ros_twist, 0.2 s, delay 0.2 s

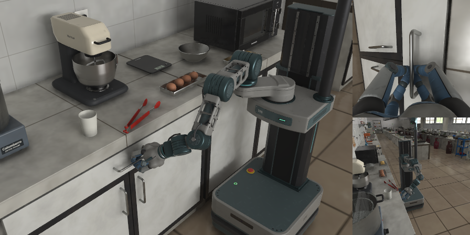R 681 -289 48, 20 -78 -59, -70 -54 48, 4, tips 0 -12 156, 14 0 157, 0 11 156, -10 0 155. Camera 1489 692 1024, -63 -58 -52, -68 73 0

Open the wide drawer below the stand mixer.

twist: {linear: {x: 0.006, y: 0.238, z: 0.000}, angular: {x: 0.00, y: -0.01, z: 0.02}}
gripper: {position: 0.000}
thumb: {thumb_x: 0.000, thumb_y: 0.000, thumb_z: 0.000}
index: {index_x: 0.000, index_y: 0.000, index_z: 0.000}
middle: {middle_x: 0.000, middle_y: 0.000, middle_z: 0.000}
ring: {ring_x: 0.000, ring_y: 0.000, ring_z: 0.000}
